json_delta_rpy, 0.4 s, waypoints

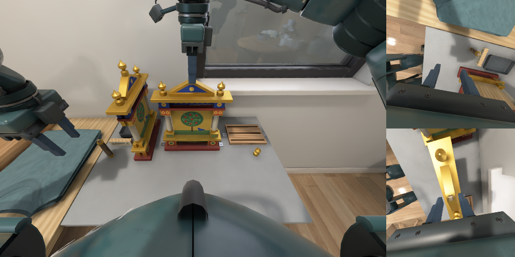R 481 2 333, 0 1 -100, 100 -1 0, 37. L 317 328 230, 0 0 -100, 100 1 0, 48. Base. Head 0 46. Camera 110 0 493, 70 0 -72, 0 -100 0

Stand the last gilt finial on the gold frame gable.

{"right": {"position": {"x": -12.2, "y": -67.4, "z": 24.1}, "rotation": {"roll": -0.1, "pitch": 0.1, "yaw": 0.0}, "grip": 0.38}, "left": {"position": {"x": 0.2, "y": 0.0, "z": 0.2}}}
